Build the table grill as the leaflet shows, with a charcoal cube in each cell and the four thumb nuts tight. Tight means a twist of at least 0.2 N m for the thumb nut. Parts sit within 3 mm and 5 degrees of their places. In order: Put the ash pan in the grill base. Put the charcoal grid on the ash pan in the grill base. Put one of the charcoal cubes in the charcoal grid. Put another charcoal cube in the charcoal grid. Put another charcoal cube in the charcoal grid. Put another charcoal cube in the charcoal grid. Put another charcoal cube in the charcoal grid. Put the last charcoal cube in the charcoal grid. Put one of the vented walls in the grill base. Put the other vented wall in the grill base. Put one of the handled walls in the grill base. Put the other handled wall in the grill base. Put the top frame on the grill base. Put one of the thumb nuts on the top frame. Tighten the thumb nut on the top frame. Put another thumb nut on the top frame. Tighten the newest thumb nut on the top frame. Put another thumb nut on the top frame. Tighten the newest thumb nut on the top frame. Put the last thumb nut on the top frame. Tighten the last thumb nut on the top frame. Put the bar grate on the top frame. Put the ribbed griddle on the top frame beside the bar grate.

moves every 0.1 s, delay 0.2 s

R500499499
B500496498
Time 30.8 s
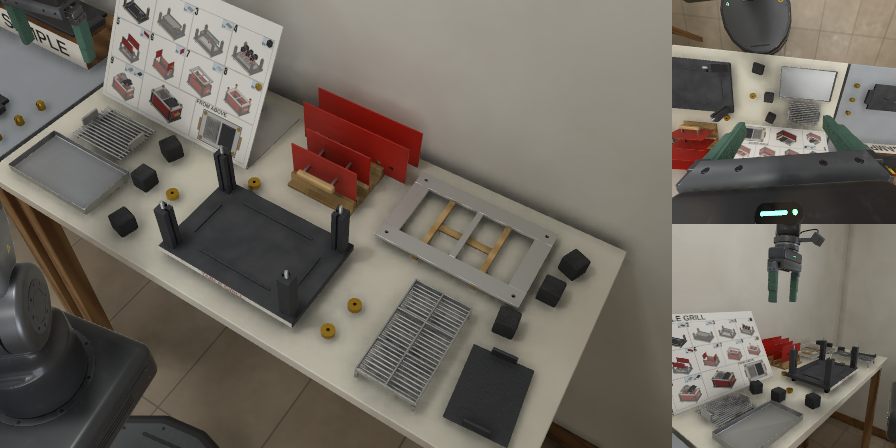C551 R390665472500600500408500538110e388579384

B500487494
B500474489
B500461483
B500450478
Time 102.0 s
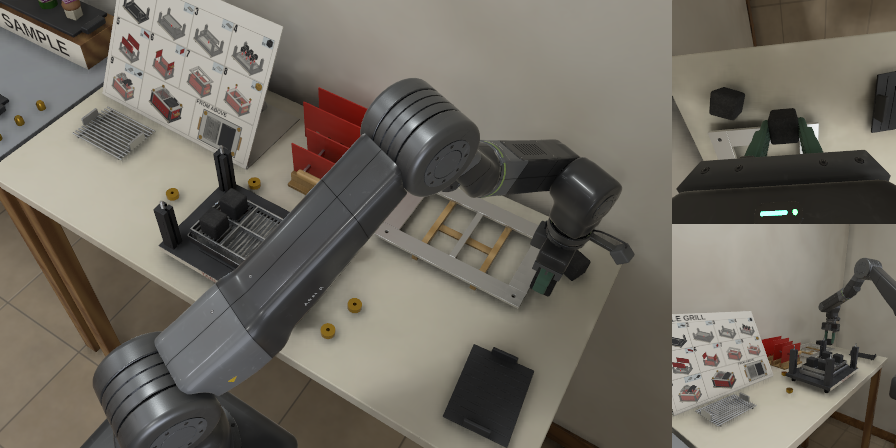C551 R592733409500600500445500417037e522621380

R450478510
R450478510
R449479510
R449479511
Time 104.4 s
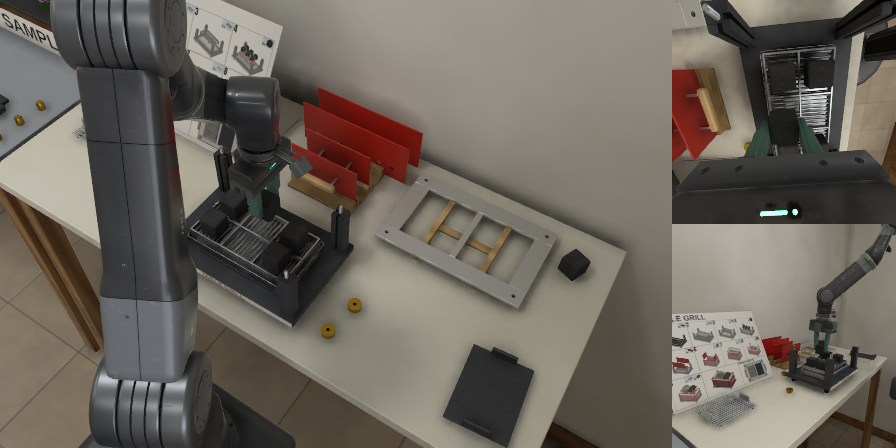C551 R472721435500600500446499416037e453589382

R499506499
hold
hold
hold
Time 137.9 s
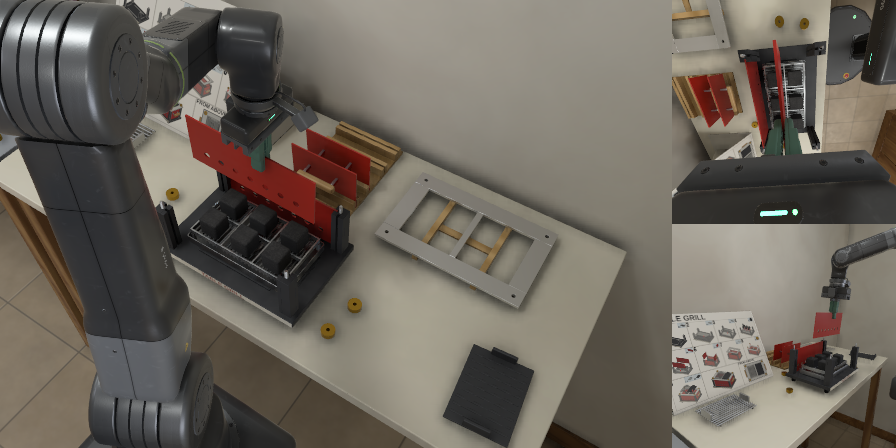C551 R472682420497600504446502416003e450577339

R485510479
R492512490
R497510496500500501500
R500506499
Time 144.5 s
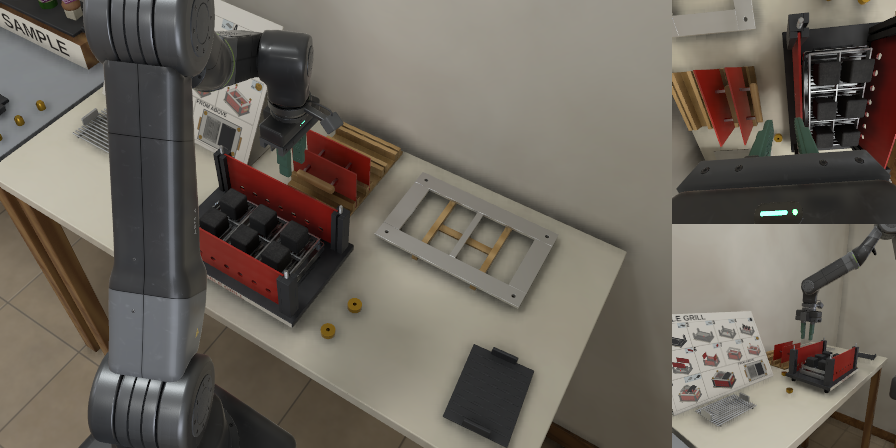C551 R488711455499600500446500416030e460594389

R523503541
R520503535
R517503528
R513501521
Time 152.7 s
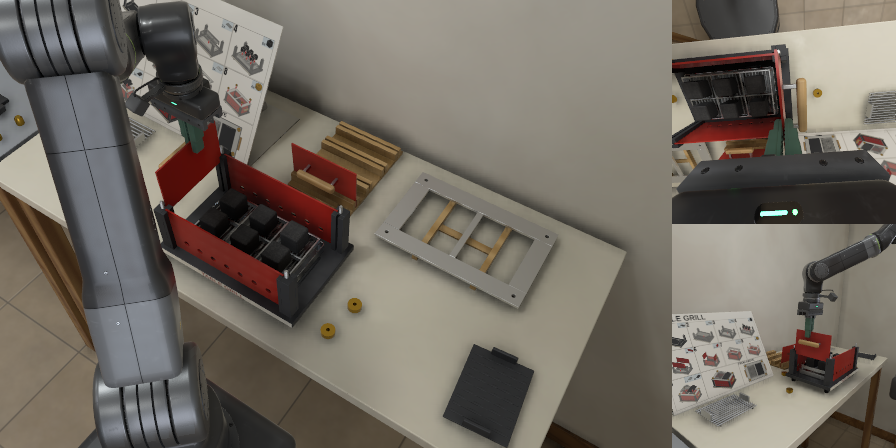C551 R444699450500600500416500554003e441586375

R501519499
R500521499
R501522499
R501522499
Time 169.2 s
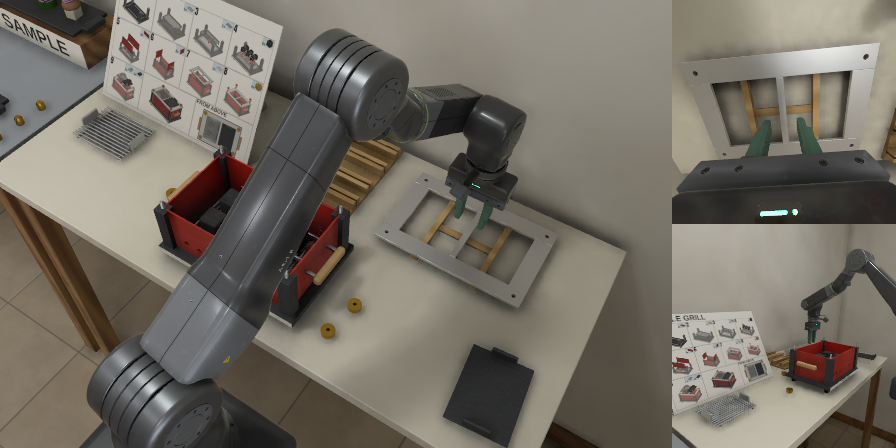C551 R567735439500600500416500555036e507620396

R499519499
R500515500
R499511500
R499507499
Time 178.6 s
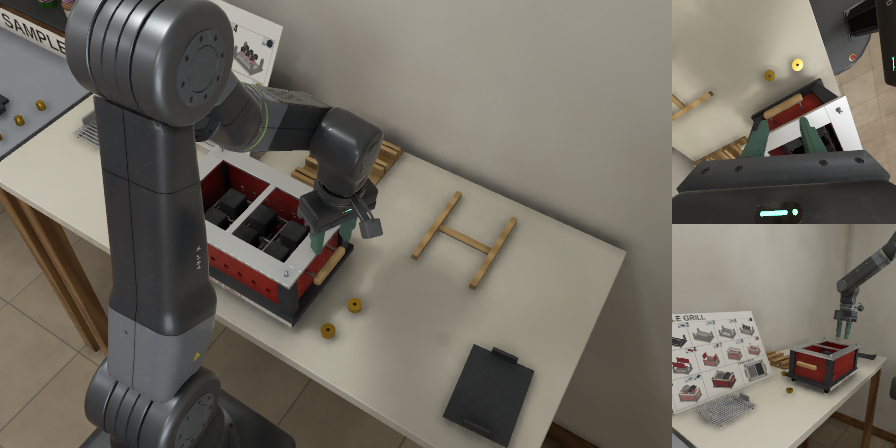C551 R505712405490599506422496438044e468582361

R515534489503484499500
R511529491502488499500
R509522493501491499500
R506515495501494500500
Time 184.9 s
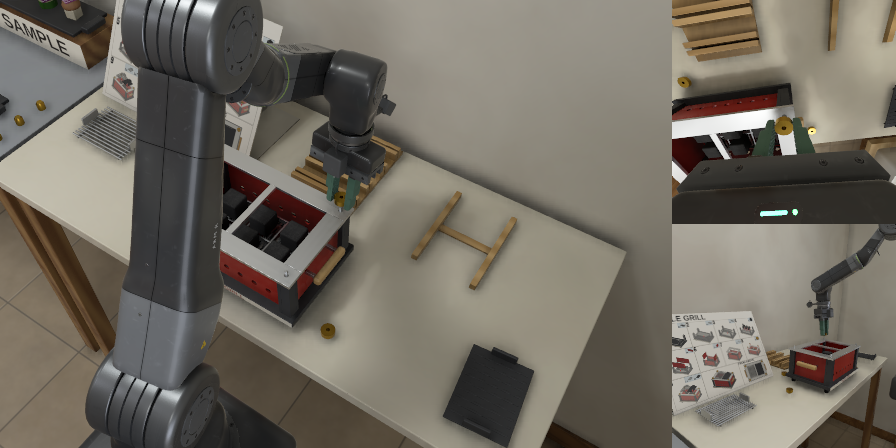C551 R506708428492599488581500441024e470589378

R500505498
R499505499
R499504499
R500503499
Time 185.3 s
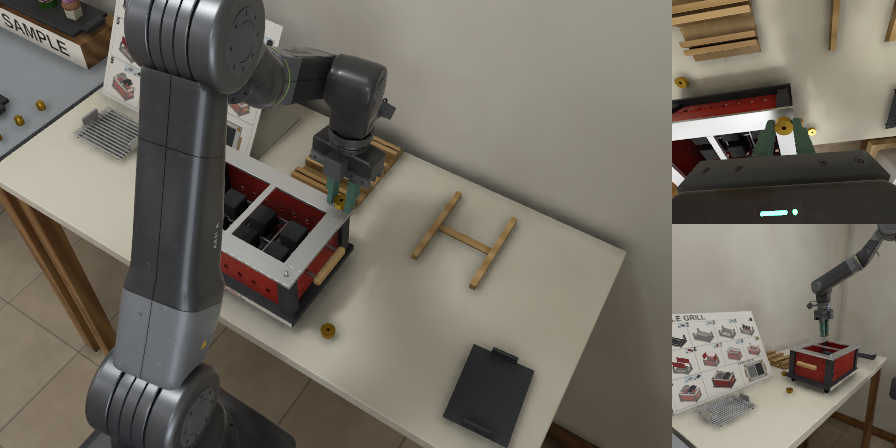C551 R506710427492599488581500441024e470590379

hold
hold
R500499499
hold
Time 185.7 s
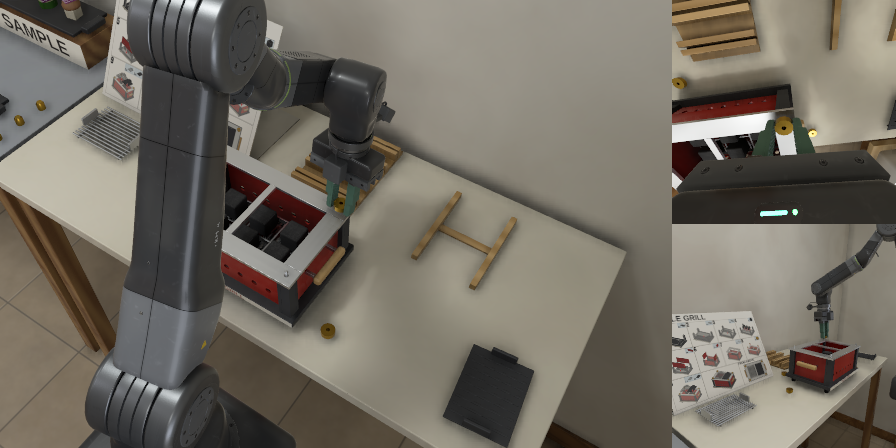C551 R506711427492599488581500441024e471590380

hold
hold
R500499499500500500510
R500499499500500500508
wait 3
R499500499
R499500499501500499500
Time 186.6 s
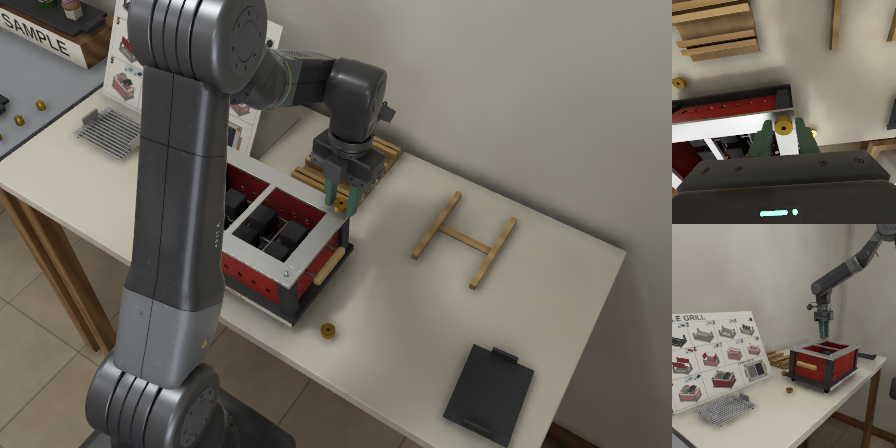C551 R506711427491599488581500441032e471590379

R500500499503500498500
R500500499505500497500
R500500500506500496500
R500499500506500496500
R500499499505500496500
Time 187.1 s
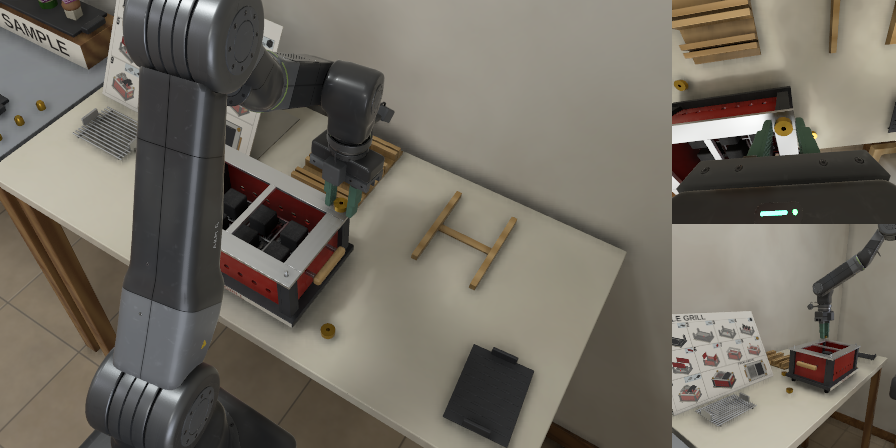C551 R506711427495600493581500441032e469589377

R500499499504500497500
hold
hold
hold
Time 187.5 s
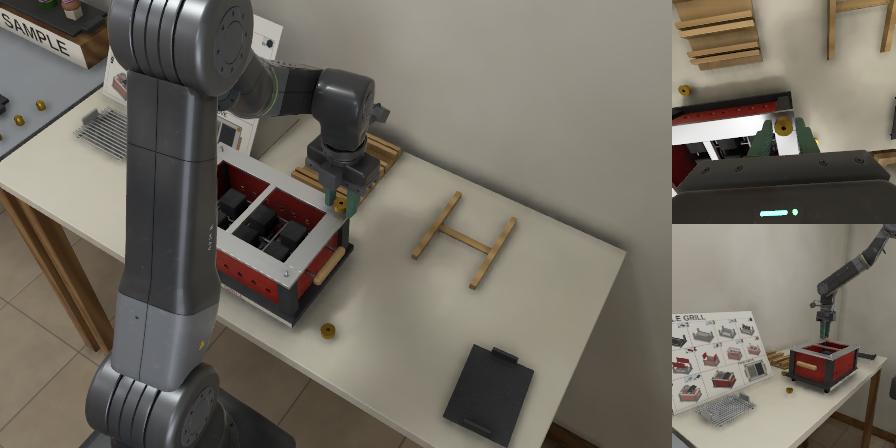C551 R507711428500600499581500441032e468587375

hold
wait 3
R500500498500508500467
R500500498500519500500
R500499499500534500500
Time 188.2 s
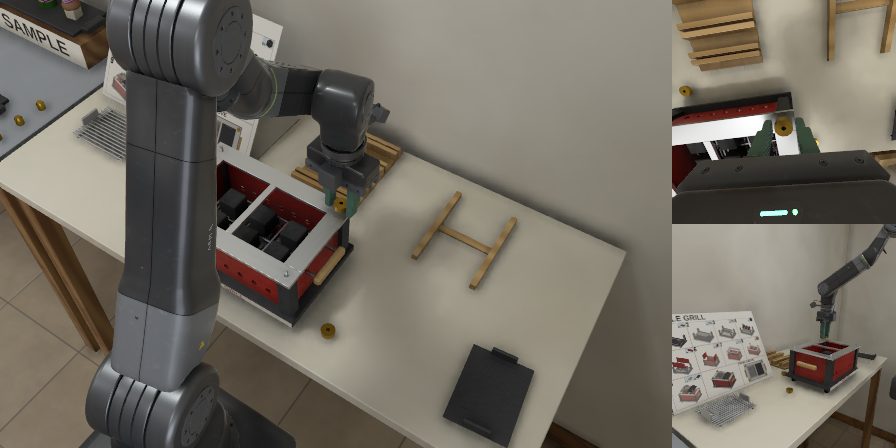C551 R507711428500600500578500438032e468587375

R500499499500546499500
R500499498500551499500
R501499498500552500500
R501499498500553500500
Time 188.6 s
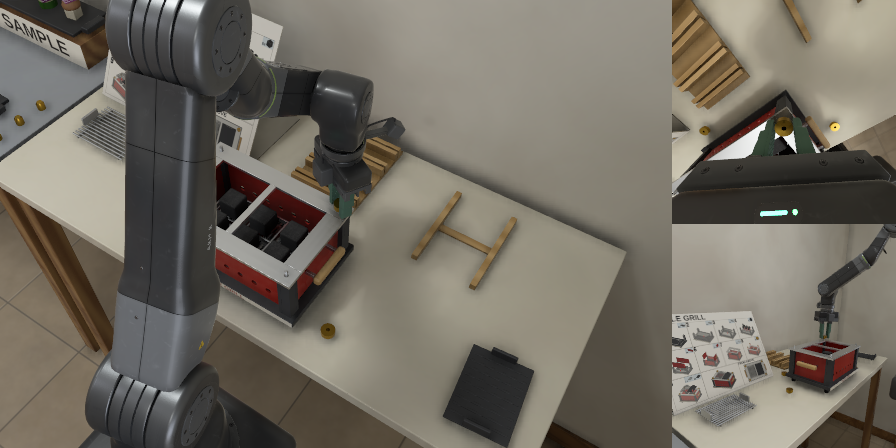C551 R506711428500600500527500404025e468587375

R501499498500553500500
R501499498500553500500
R501499498499553500500
R501499497499552500500
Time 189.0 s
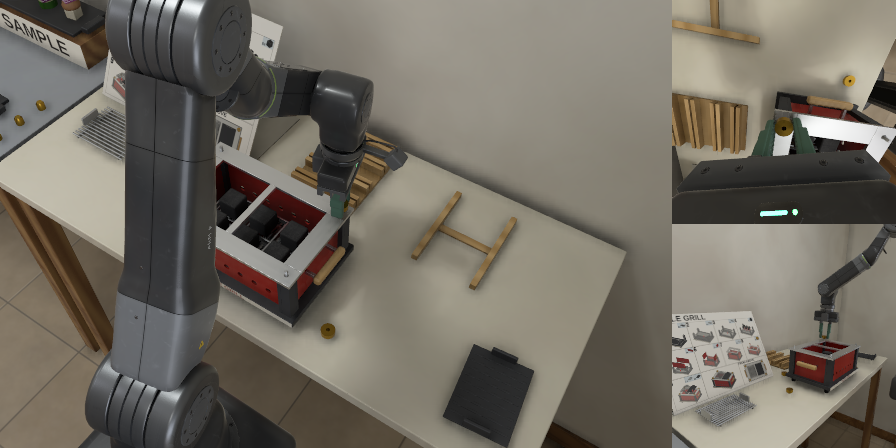C551 R506711428500600500450500413025e468587375

R500499497500552500500
R500499497500553500500
R500499497499553500500
R500499497499552500500
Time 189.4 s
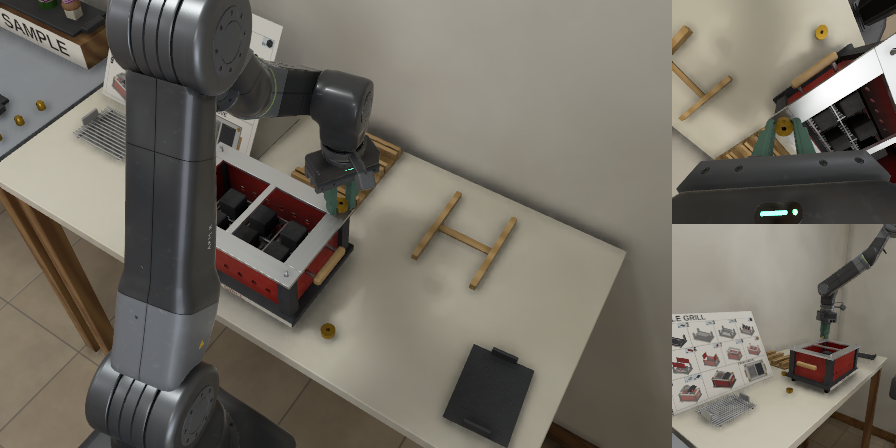C551 R507711428500600501403500474025e468587375

R500499497500552500500
R500499497500553500500
R500499497500553500500
R500499497500553501500
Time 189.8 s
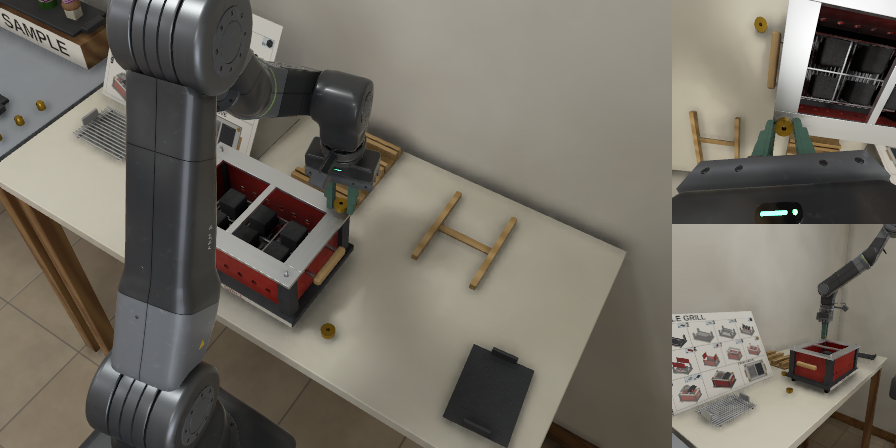C551 R507711428500600501409500542025e468587375

R499499497500552501500
R499499497500552500500
R499499497500553500500
R499499498500553501500
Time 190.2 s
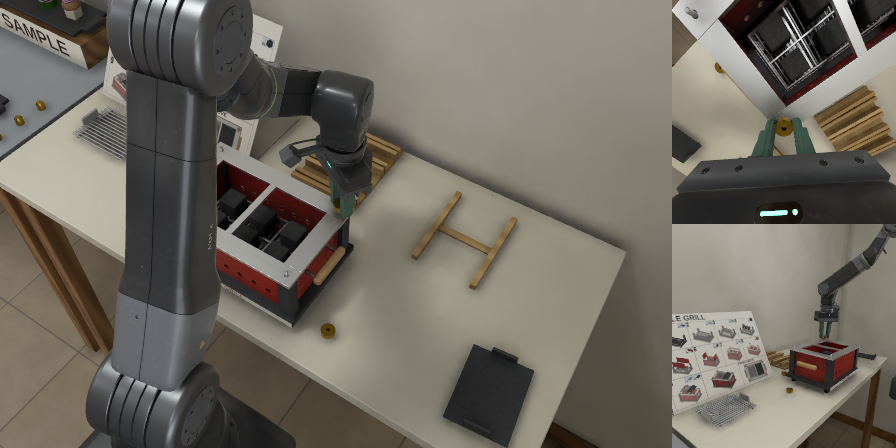C551 R507711428500600500466500594025e468587375

R499499498500552501500
R499499498500552500500
R499499498500553500500
R499499498500553500500
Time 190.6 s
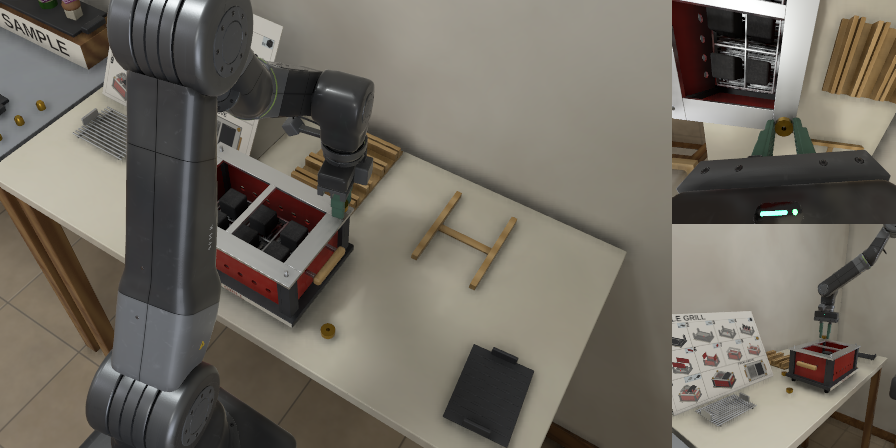C551 R507711428500600500542500591025e468587375

R499499498500553500500
R499499498500552500500
R500499498500550500500
R500499498500540500500
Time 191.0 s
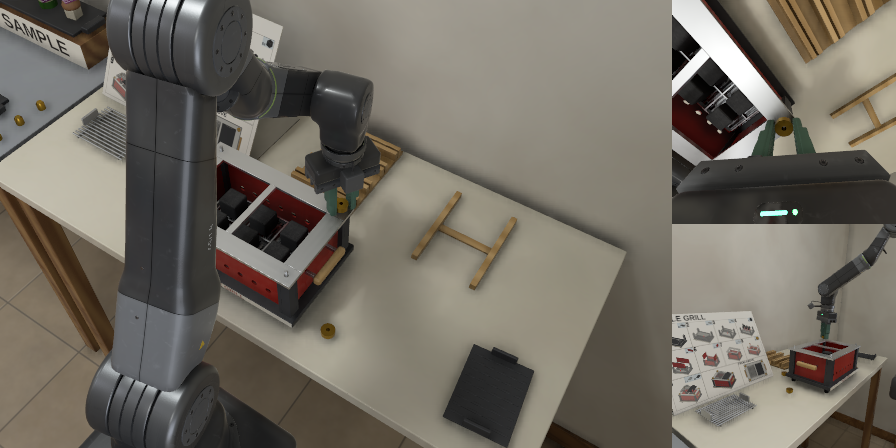C551 R507711428500600500597500524025e468587375

R500499499500526500500
R500499499500513500500
hold
hold
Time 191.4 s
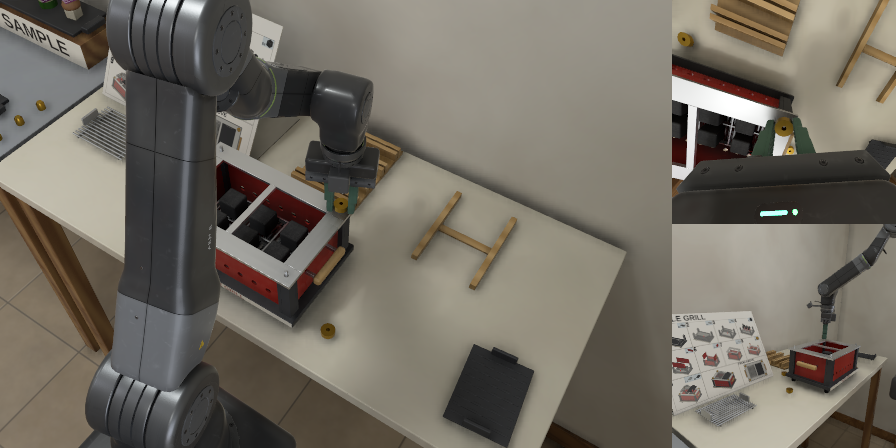C551 R507711428500600500598500482025e468587375

R500499499500491500510
R500499499500480500508
R500499499500466500500
R500499499500454500500
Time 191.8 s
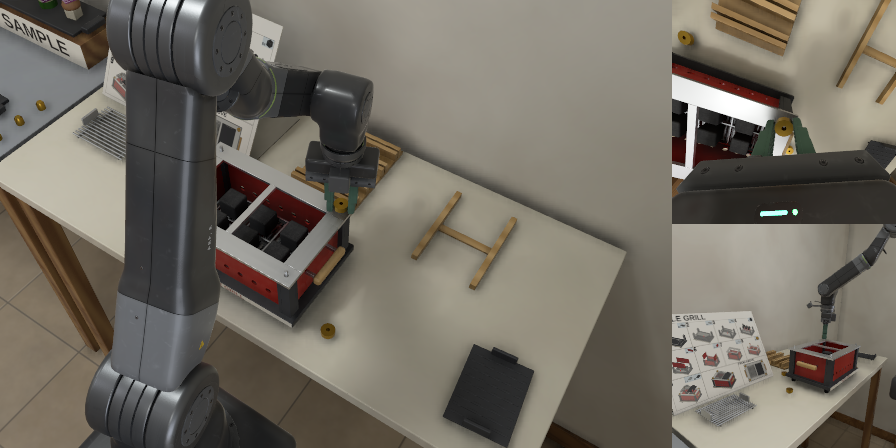C551 R507711428500600500600500495025e468587375

R500499499500448500500
R500499498500447500500
R499499498500447500500
R499499499500447500500
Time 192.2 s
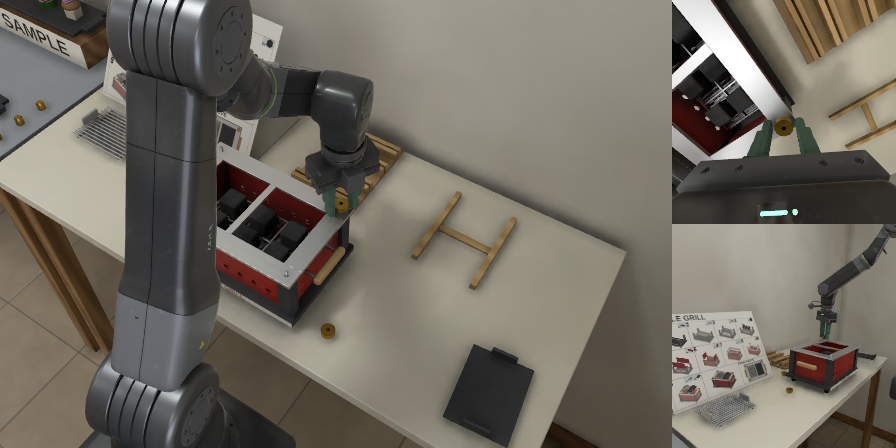C551 R507711428500600500583500556033e468587375

R499499500500447500500
R500500499500447500500
R500500499500447500500
R500499499500447500500
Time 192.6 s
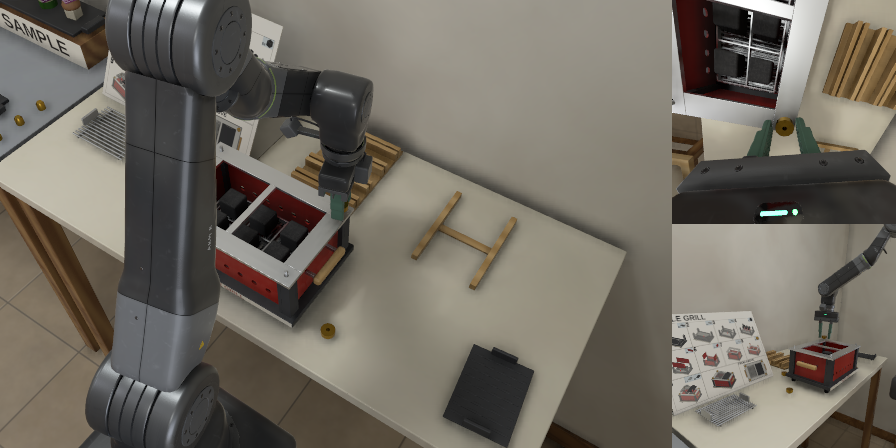C551 R507711428500600500508500600033e468587375

R499499499500447500500
R499499499500447500500
R500500499500447500500
R500500499500447500500
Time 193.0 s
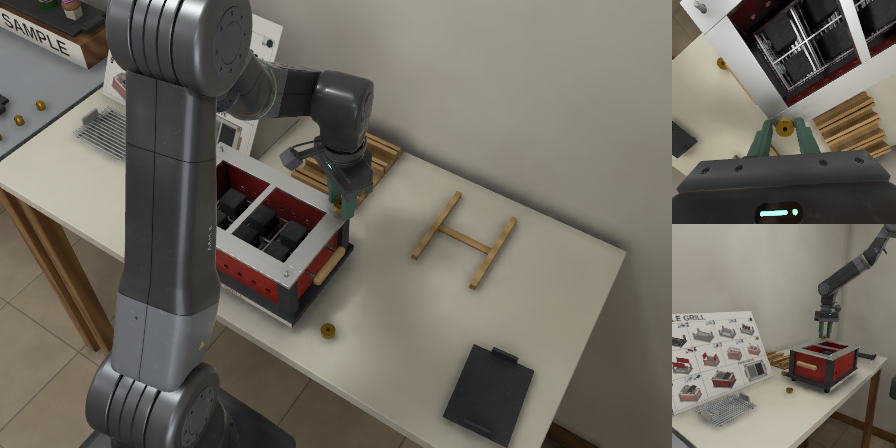C551 R507711428500600500434500576033e468587374

R500499499500447500500
R499499499500447500500
R500499499500448500500
R500499499500448500500
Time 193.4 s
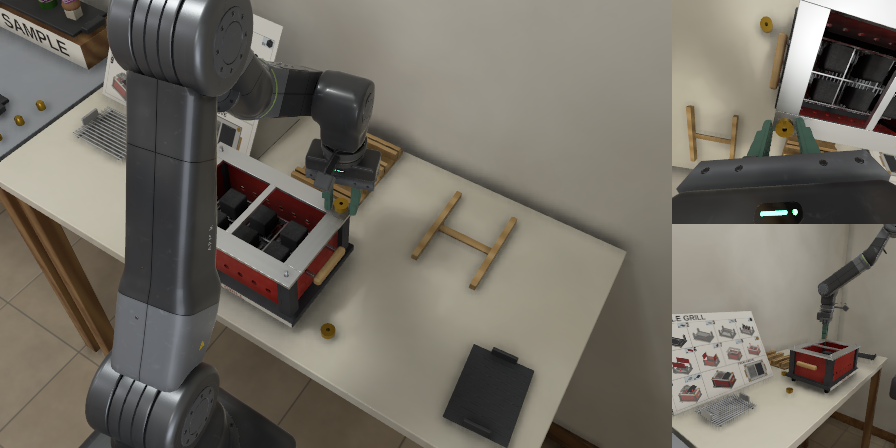C551 R507711428500600500400500506033e468587375

R500499499500447500500
R499500499500447499500
R499500499500447499500
R499499499500447500500
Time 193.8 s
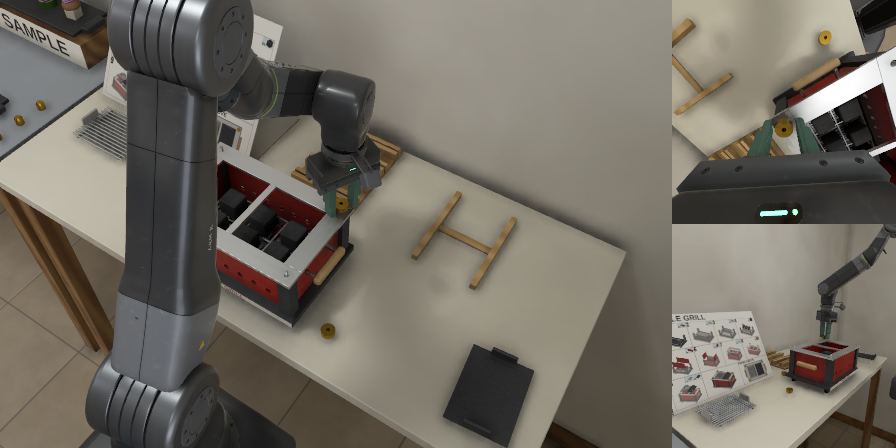C551 R507711427500600500426500433033e468587375

R500499499500447500500
R500499499500447500500
R500499499500447500500
R500500499500447500500
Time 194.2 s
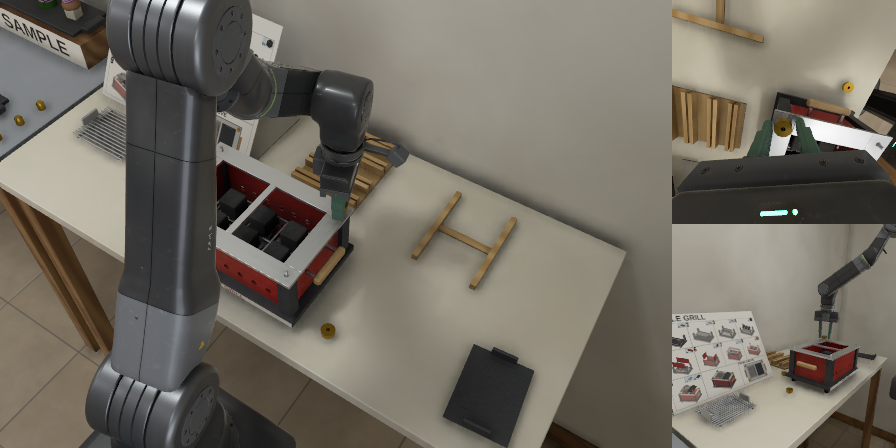C551 R507711427500600500486500401033e468587375

R500500499500447500500
R499499499500449500500
R499499499500460501500
R500499499500474501500
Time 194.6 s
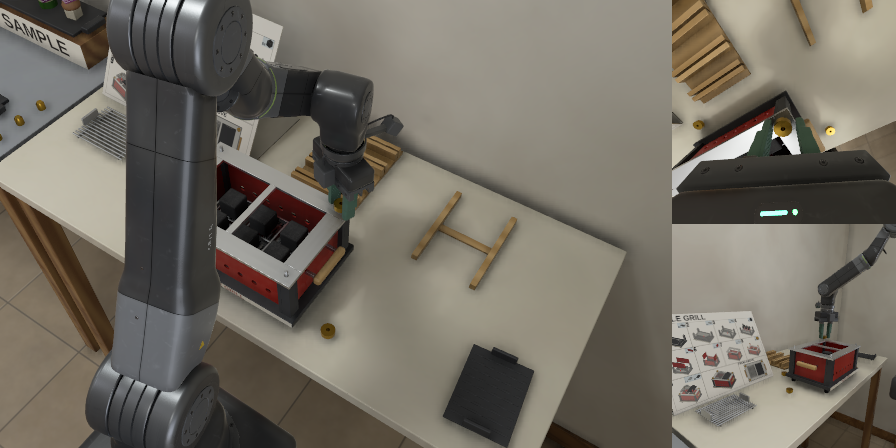C551 R507711428500600500561499421033e468587375

R500500499501487500500
hold
hold
hold
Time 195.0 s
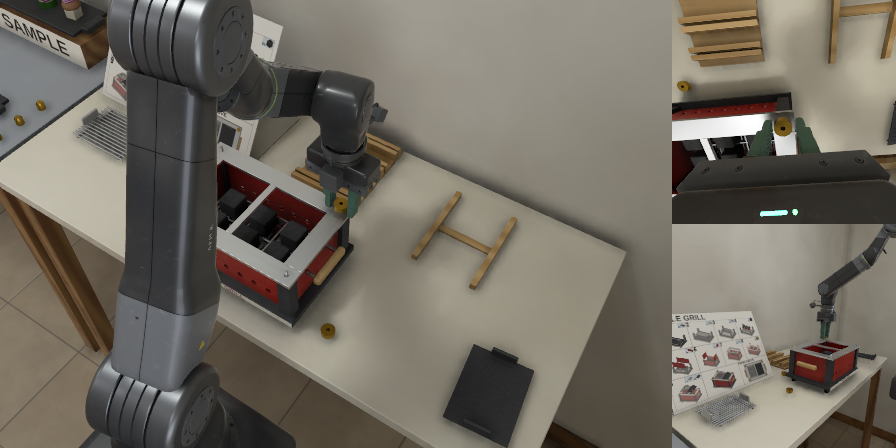C551 R507711427500600500584500446033e468587375

R500499499500509500467
R500499499500520500500
R500499499500534500500
R499499499500546500500
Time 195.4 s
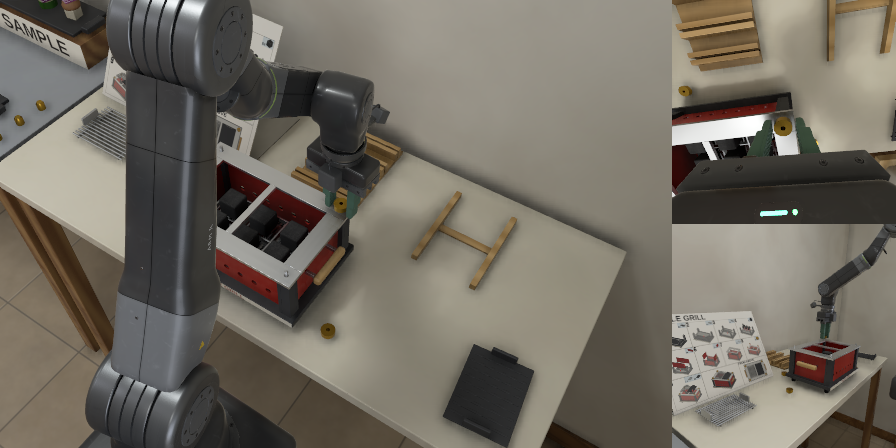C551 R507711427500600500575500434033e468587375

R499500499500552500500
R500500498499553500500
R500500498499553500500
R500500498500551500500
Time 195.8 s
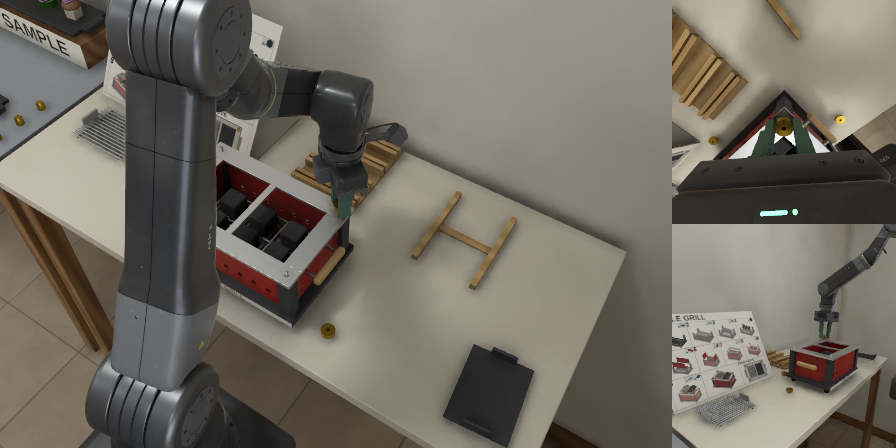C551 R507711428500600500521500402025e468587375

R500500498500538500500
R500500498500525500500
R500500498500519500500
R500500498500518500500
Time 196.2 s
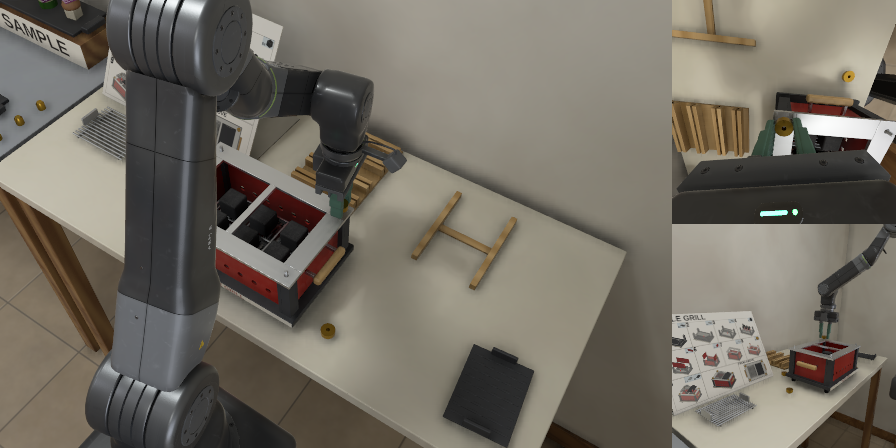C551 R507711428500600500455500411025e468587375

R500500498500517500500
R500500498499517500500
R500500497500518500500
R500500497500518500500
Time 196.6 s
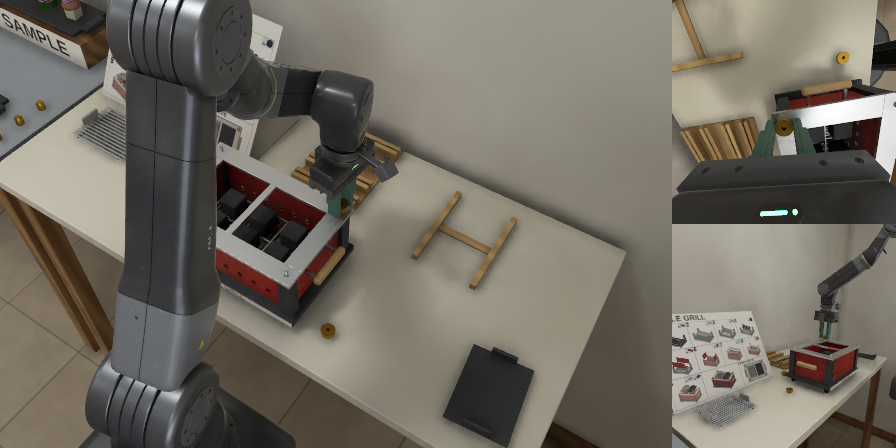C551 R507711428500600500433500426025e468587375

R500500497499517500500
R500500497499517500500
R500500497500517500500
R500500497500520500500
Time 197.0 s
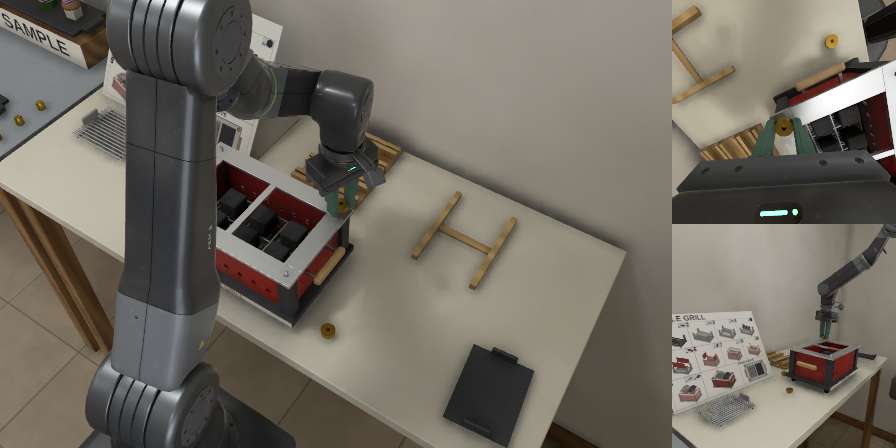C551 R507711428500600500416500446025e468587375

R500500497499532500500
R500500497499545500500
R500500497500552500500
R500500497500551500500
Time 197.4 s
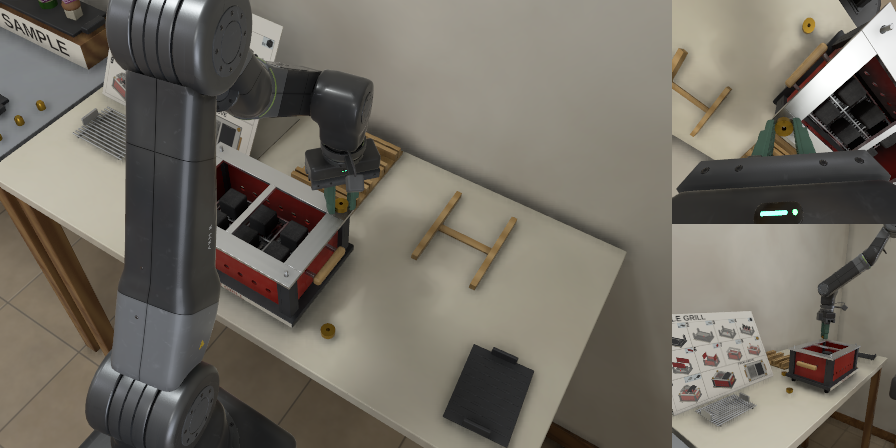C551 R507711428500600500400500491025e468587375

R500500497500538501500
R500500497500525501500
R500500497499519500500
R500500497499517500500
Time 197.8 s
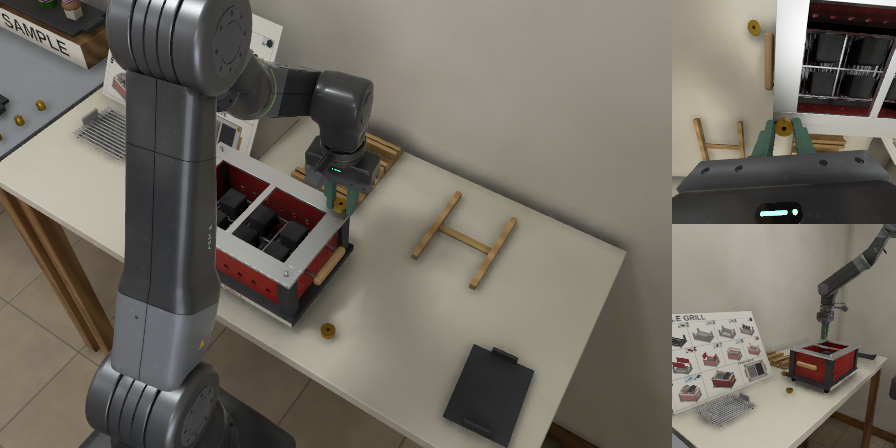C551 R507711428500600501410500544025e468587375

R500500497500517500500
R500500498500518500500
R500500498499517500500
R500500498499517500500
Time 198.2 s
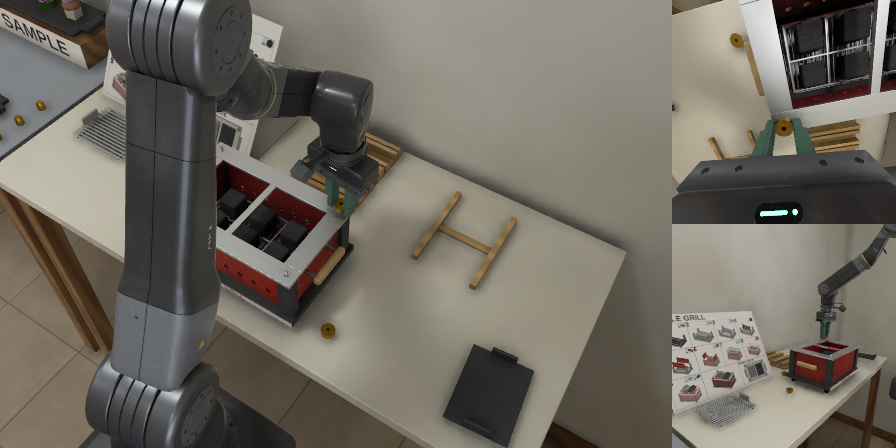C551 R507711428500600501428500569025e468587375

R500500498500517500500
R500500498500518500500
R500500498500518500500
R500500498500520500500
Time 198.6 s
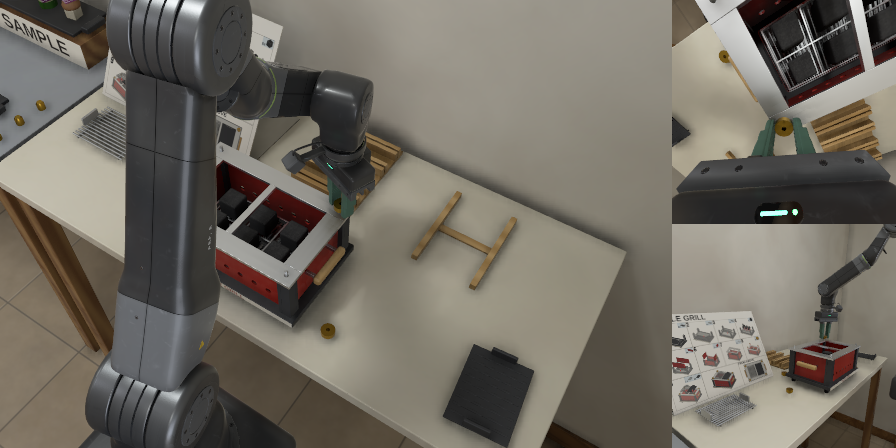C551 R507711428500600500445500584025e468587375

R500500498500532500500
R500500498500542500500
R500499498500536500500
R500499498500525500500
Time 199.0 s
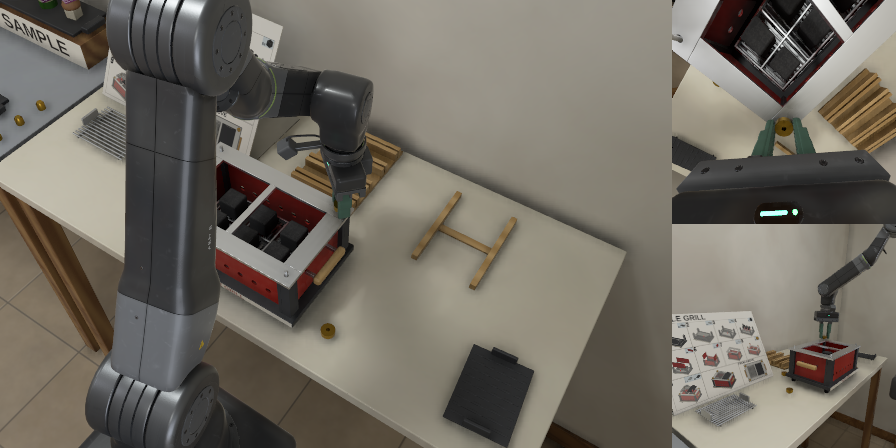C551 R507711428500600500492500600025e468587375

R500499498500519500500
R500499498500518500500
R500499498500518500500
R500499498500517500500
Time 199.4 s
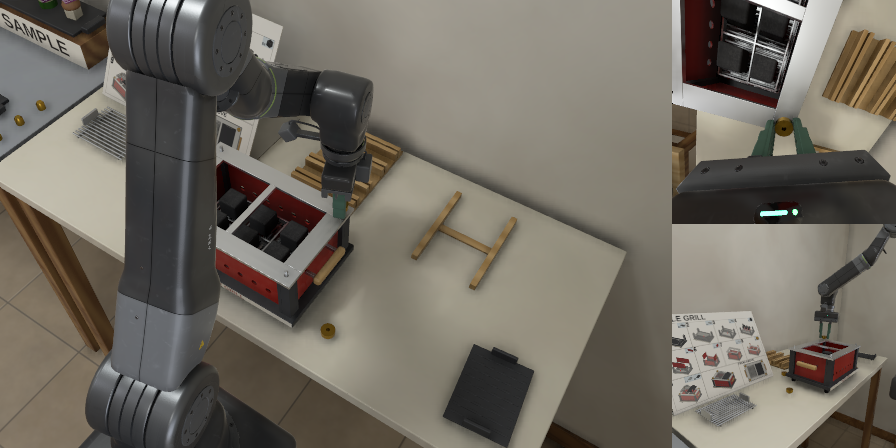C551 R507711428500600500525500597025e468587375

R500499498500517500500
R500499498500517500500
R500499498500517500500
R500499498500517500500
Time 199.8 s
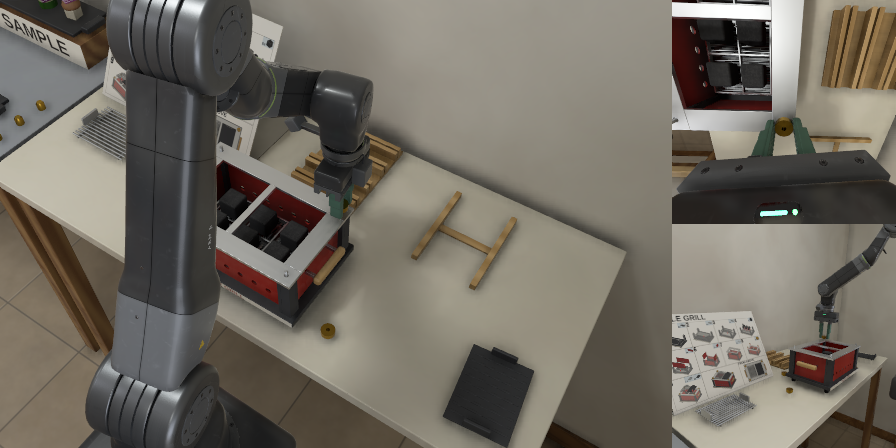C551 R507712428500600500550500587025e468587375

R500499498500518500500
R500499498500520500500
R500499498500532500500
R500499498500545500500
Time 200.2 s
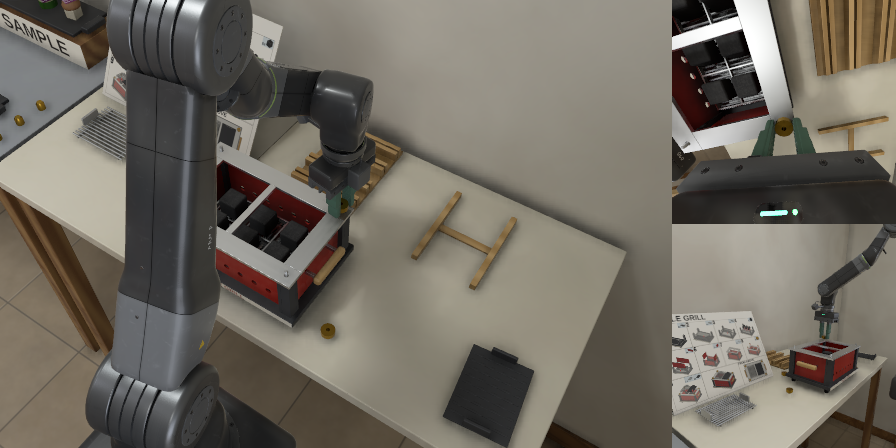C551 R507712428500600500569500572025e468587375

R500499498500552500500
R500499498500550500500
R500499498500534500500
R500499498500516500500
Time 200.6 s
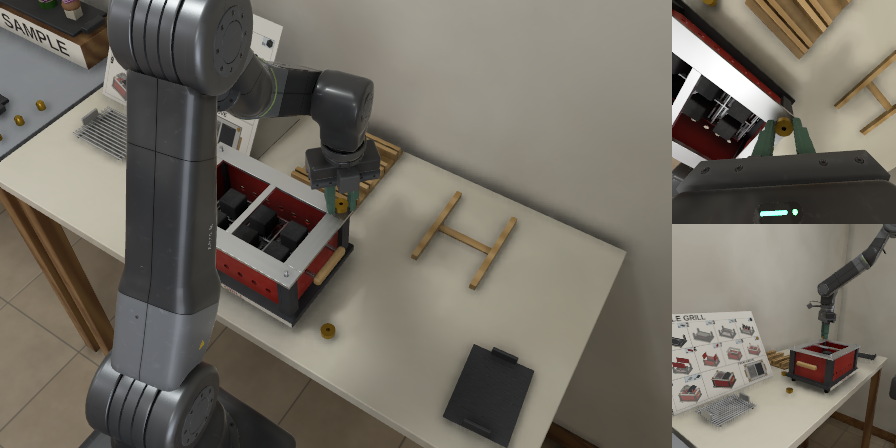C551 R507712428500600500600500506025e468587375

R500499498500508500500
R500499498500507500500
R500499498500507500500
R500499498500506500500
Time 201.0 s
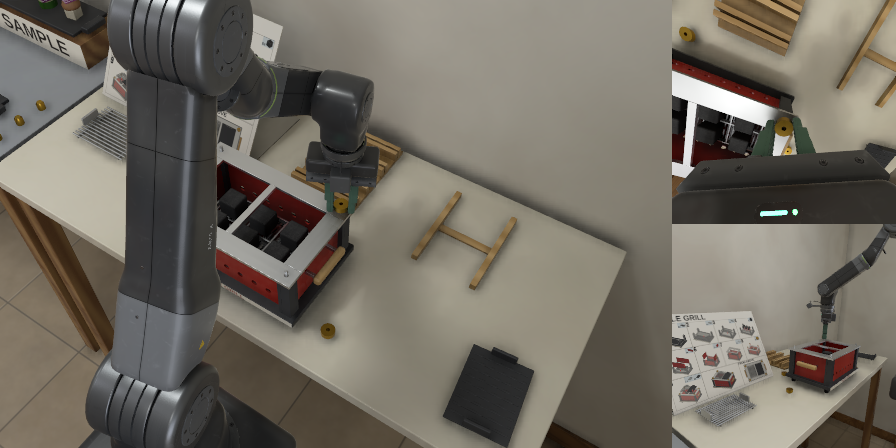C551 R507712428500600500599500488025e468587375

R500499498500504500500
hold
hold
R500499498500490500510
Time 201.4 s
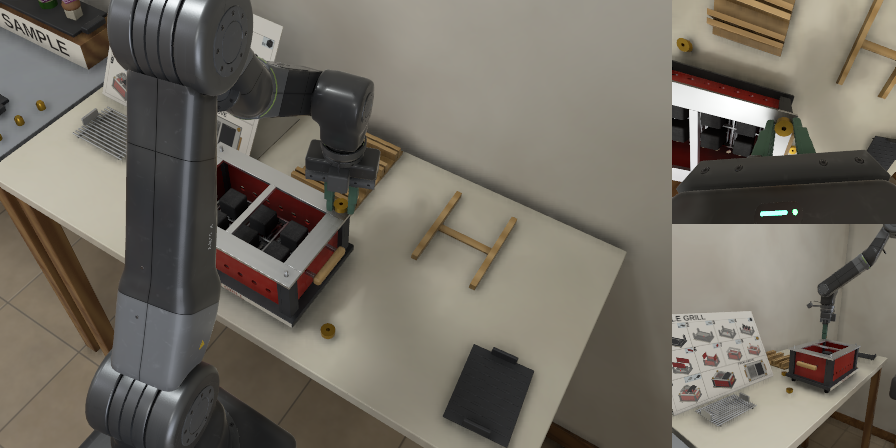C551 R507712428500600500598500480025e468587375

R500499498500479500508
R500499498500465500500
R500499498500453500500
R500499499500447500500
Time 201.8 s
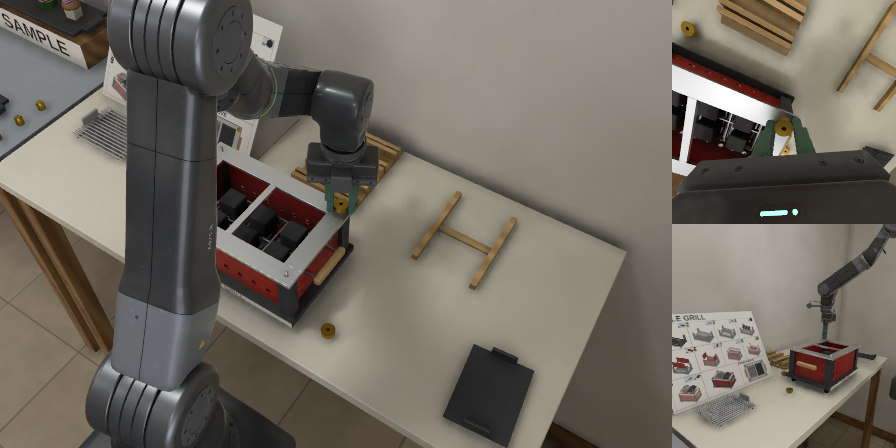C551 R507712428500600500600500500032e468587375

R500500500500447500500
R499500499500447500500
R499499499500447500500
R500499499500447500500
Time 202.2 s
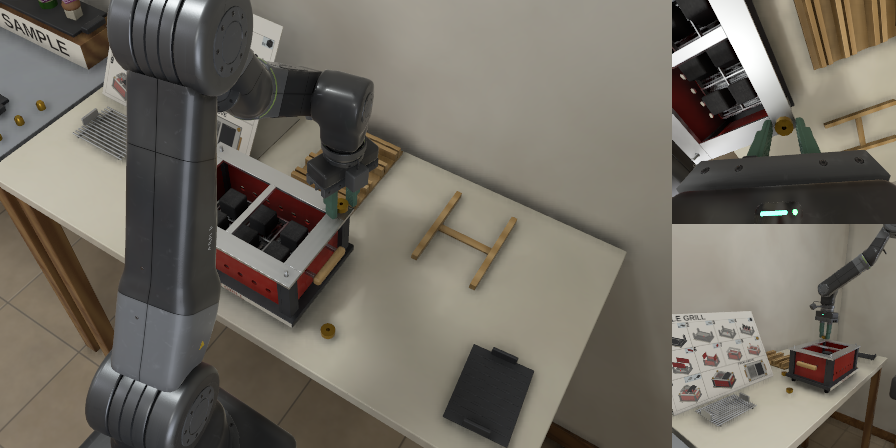C551 R507712427500600500563500577033e468587375

R500499499500447500500
R500500499500447500500
R499499499500447500500
R499499499500447501500
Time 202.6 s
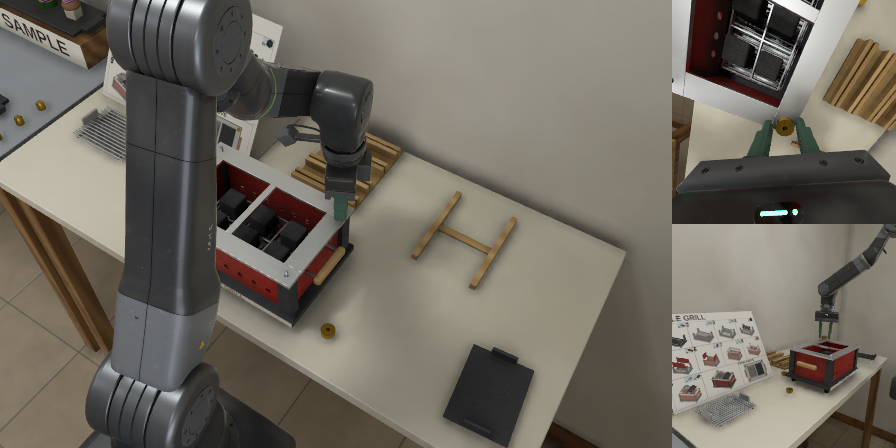C551 R507712428501600500489500599033e468587375

R500499499500447501500
R500500499500447500500
R500500499500447500500
R499499499500447500500
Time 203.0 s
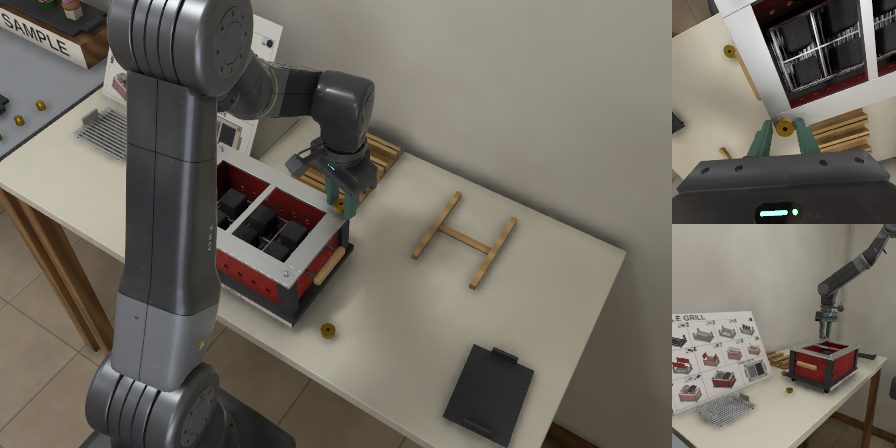C551 R507711427500600500428500569033e468587375

R500499499500447500500
R500499499501447500500
R500500499501447500500
R499499499500447500500
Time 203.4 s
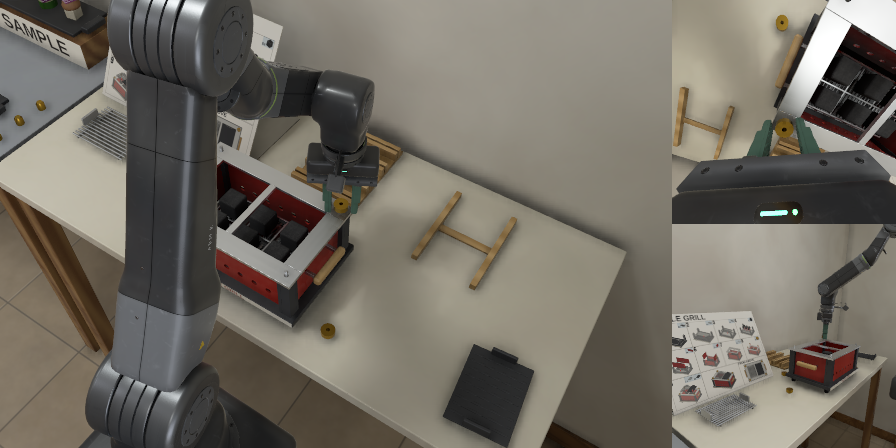C551 R507711428500600500401500486033e468587375

R499499499500447500500
R500499499500447500500
R500500499500447499500
R499500499500447500500
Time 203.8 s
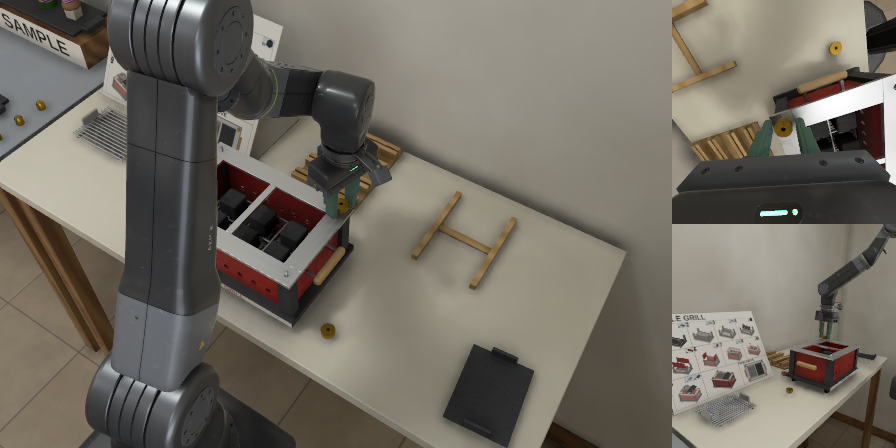C551 R507711427499600500441499419033e468587375

R499499499500447500500
R500499499501447500500
R500499499501447500500
R500499499500447500500
